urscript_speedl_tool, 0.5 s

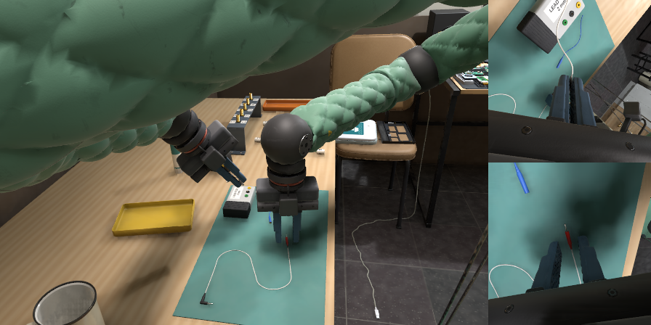R 53 490 606, -1 100 0, 100 1 -2, 23. L -39 399 681, 55 81 23, 75 -59 30, 4. Camera 1314, -3 47 88, 100 6 0

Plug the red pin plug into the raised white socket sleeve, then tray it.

speedl(in_tool([0.000, 0.001, 0.020, -0.02, 0.01, 0.00]), a=5) # right
rq_move(202) # right
speedl(in_tool([0.000, 0.000, 0.000, 0.00, 0.00, 0.00]), a=5) # left
rq_move(255) # left
